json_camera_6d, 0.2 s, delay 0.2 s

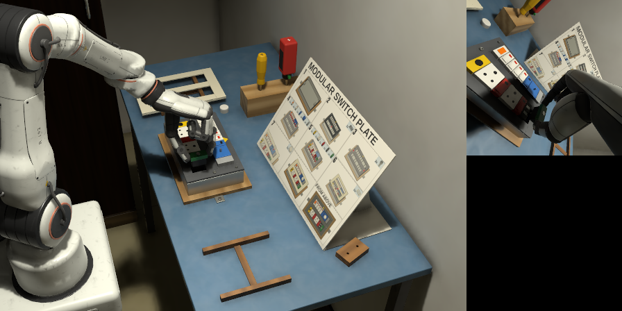R -94 -9 1551, 16 91 39, 94 -26 23, 22, tips 21 38 176, 22 98 178, 9 64 89, -14 61 80, -31 60 72. Base. Camera 1155, -1 -74 -67
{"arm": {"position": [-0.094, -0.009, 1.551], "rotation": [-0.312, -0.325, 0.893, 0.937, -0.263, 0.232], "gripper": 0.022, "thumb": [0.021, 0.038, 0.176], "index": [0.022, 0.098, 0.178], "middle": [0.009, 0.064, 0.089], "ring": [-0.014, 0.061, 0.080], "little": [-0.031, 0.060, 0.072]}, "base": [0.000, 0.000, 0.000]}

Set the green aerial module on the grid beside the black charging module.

{"arm": {"position": [-0.093, -0.002, 1.555], "rotation": [-0.290, -0.338, 0.895, 0.944, -0.252, 0.211], "gripper": 0.007, "thumb": [0.022, 0.054, 0.173], "index": [0.024, 0.082, 0.174], "middle": [0.009, 0.064, 0.089], "ring": [-0.014, 0.062, 0.079], "little": [-0.031, 0.060, 0.072]}, "base": [0.000, 0.000, 0.000]}
